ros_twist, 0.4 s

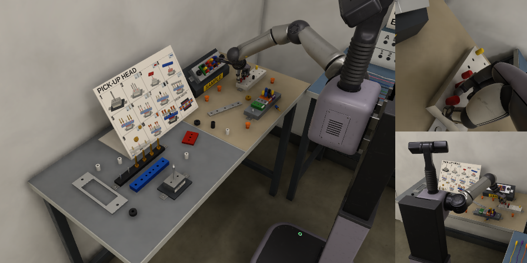R 564 -353 889, 0 0 -100, -9 -100 0, 9, tips 13 24 105, 13 54 105, 5 37 63, -9 34 56. Base. Camera -48 1015 1833, 40 -64 -65, -85 -53 0

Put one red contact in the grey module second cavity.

twist: {linear: {x: 0.000, y: 0.000, z: 0.000}, angular: {x: 0.00, y: 0.00, z: 0.00}}
gripper: {position: 0.003}
thumb: {thumb_x: 0.000, thumb_y: 0.011, thumb_z: 0.001}
index: {index_x: -0.001, index_y: -0.009, index_z: 0.002}
middle: {middle_x: 0.000, middle_y: 0.000, middle_z: 0.000}
ring: {ring_x: 0.000, ring_y: 0.000, ring_z: 0.000}
cmd_vel: {linear: {x: 0.000, y: 0.000}, angular: {z: 0.000}}
